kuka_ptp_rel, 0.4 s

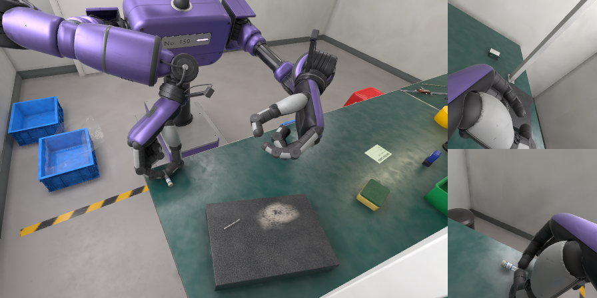R joints 139 34 -114 110 75 -101 161, 862 -341 10, 39 4 -92, 11 -99 0, 0, tips 31 67 196, 32 95 197, 12 79 110, -18 76 97, -39 74 88. L joints 93 12 -42 78 67 -60 82, 1006 -115 201, -8 -94 -33, -97 1 24, 6, tips 30 -59 196, 31 -105 198, 11 -76 129, -17 -71 115, -37 -69 104. Torso joints 102. Camera 1315 -426 590, -59 39 -71, 47 88 9

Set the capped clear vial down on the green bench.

R: PTP_REL {A1 0.42, A2 -0.19, A3 -0.85, A4 0.29, A5 0.19, A6 0.62, A7 0.53}
R: SET_thumb({thumb_x -0.9, thumb_y -5.8, thumb_z 3.0})
R: SET_index({index_x -1.4, index_y 5.0, index_z 3.1})
R: SET_middle({middle_x 0.0, middle_y 0.0, middle_z -1.1})
L: PTP_REL {A1 0.13, A2 0.00, A3 0.03, A4 0.06, A5 -0.01, A6 -0.08, A7 0.07}
SET_torso({t1 -1.0})
